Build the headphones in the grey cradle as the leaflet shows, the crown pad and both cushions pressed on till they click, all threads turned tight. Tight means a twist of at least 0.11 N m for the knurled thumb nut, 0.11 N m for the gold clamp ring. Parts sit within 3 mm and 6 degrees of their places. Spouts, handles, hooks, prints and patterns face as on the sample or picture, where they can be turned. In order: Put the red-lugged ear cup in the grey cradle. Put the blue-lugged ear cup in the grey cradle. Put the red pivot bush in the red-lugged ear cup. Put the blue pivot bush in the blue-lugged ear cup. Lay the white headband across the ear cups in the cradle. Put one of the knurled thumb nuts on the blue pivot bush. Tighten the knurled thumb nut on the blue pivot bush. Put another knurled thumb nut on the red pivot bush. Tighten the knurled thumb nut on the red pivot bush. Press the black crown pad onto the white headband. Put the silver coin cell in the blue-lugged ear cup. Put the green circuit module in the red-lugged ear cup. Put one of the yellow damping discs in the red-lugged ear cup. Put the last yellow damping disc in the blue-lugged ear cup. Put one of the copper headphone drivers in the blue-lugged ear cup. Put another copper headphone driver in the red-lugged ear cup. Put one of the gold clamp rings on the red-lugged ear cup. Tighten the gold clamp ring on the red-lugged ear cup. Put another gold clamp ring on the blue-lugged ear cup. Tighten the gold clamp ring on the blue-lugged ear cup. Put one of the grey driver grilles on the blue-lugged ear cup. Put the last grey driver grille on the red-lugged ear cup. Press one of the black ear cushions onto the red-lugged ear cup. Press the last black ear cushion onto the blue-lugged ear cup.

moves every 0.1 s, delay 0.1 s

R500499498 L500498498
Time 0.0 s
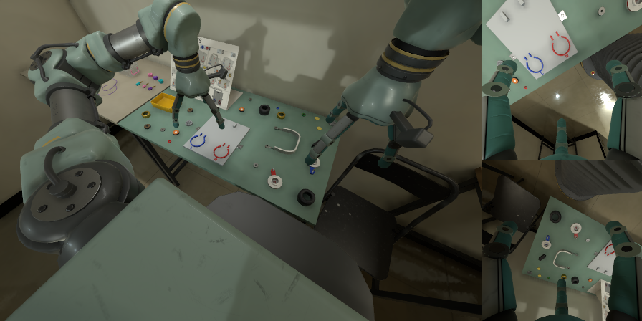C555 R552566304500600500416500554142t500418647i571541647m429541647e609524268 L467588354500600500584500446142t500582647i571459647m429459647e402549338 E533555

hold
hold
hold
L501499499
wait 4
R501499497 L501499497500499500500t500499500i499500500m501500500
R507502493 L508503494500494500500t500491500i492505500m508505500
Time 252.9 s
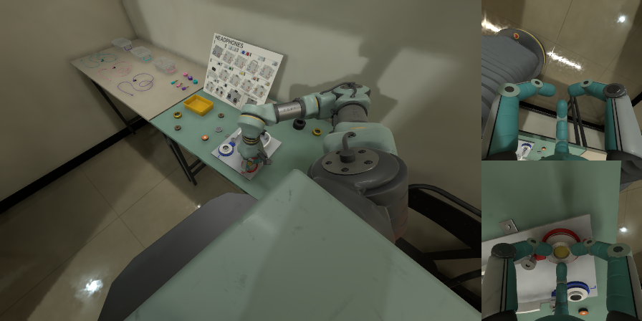C555 R508640342500600500401500488032t500476632i520512633m480511632e578574350 L382597226500600500404500472022t500519633i517490632m483491633e375553157 E459555

R501480499
R501464500500501500500
R504453502
R518450506500502500500
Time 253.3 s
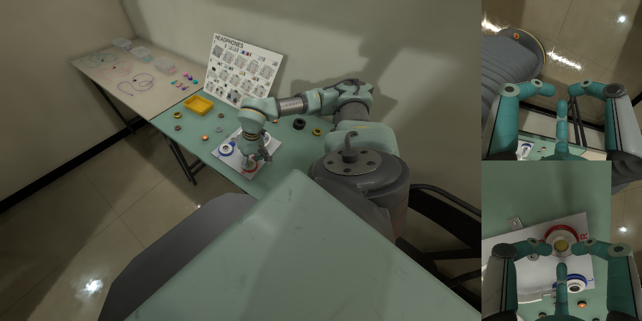C555 R508633342500600500401500489033t500476632i521512633m479512633e578571350 L382597226500600500404500472022t500519633i517490632m483491633e375553157 E459555

R534456510500502500500
R553472514500503500500
R565488517
R573498519500503500500
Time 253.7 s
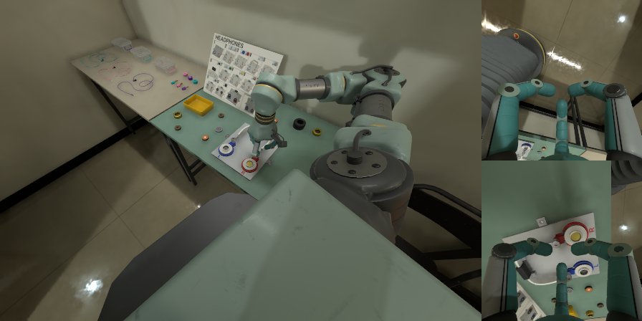C555 R520620346500600500400500491033t500476632i521512633m479512633e588561347 L382597226500600500404500472022t500519633i517490632m483491633e375553157 E459555

R574502520500503500500
R574503519500504500500
R574503519500504500500e537463452
R574503519500504500500
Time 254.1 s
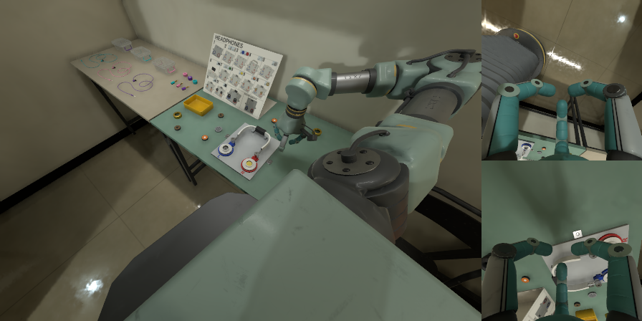C555 R545621353500600500400500495033t500476632i521512633m479512633e607546330 L382597226500600500404500472022t500519633i517490632m483491633e374553158 E459555

R574503519500504500500
R574503518500504500500
R574503518500504500500
R574503519501504500500
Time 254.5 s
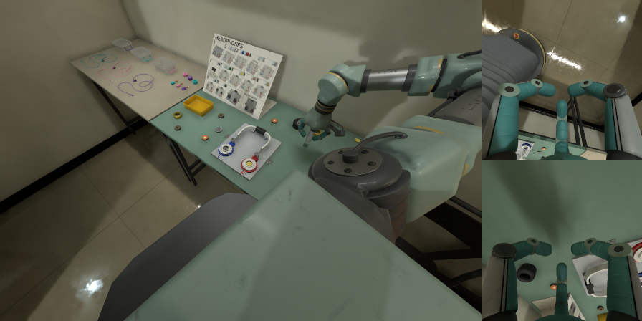C555 R570623360499600500400499500033t500476632i521512633m479512633e616537316 L382598226500600500404500472022t500519633i517490632m483491633e374553158 E459555

R574503519501504499500e508494481
R574503519501504499500
R574502518500504499500
R574502518500504500500
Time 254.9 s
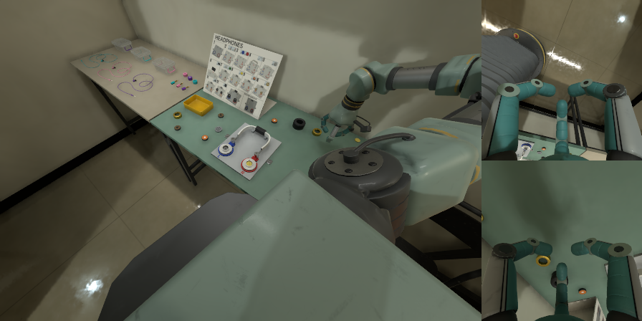C555 R595624367500600500400500504033t500476632i521512633m479512633e619533309 L382597226500600500404500472022t500519633i517490632m483491633e374553158 E459555

R574502518500503500500
R571503518501503500500
R568503517501503499500e497516512
R557502514501503499500
